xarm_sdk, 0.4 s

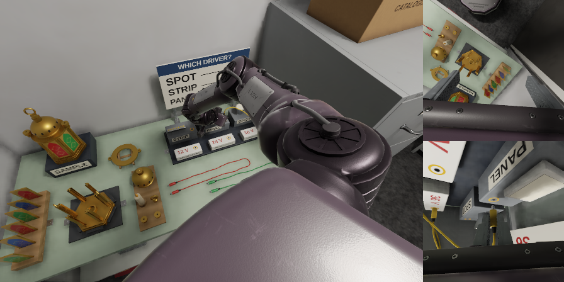R 493 -611 112, 5 -76 -64, 100 7 0, 11. L 472 181 536, 0 0 -100, 0 100 0, 110. Base. Head -50 53. Camera 106 -58 817, 38 -46 -80, -77 -64 0
right.set_servo_cartesian([493.1, -610.6, 111.9, -179.9, 49.9, 94.1])
right.set_gripper_position(83)
left.set_servo_cartesian([471.6, 181.5, 536.0, 179.9, -0.1, -180.0])
left.set_gripper_position(850)
base.move(0.0, 0.0, 0.0)
head.move(-50.1, 53.1)

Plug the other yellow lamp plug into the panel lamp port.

right.set_servo_cartesian([497.6, -624.3, 105.5, -179.8, 49.9, 94.2])
right.set_gripper_position(0)
left.set_servo_cartesian([470.7, 181.1, 536.5, 180.0, -0.1, -180.0])
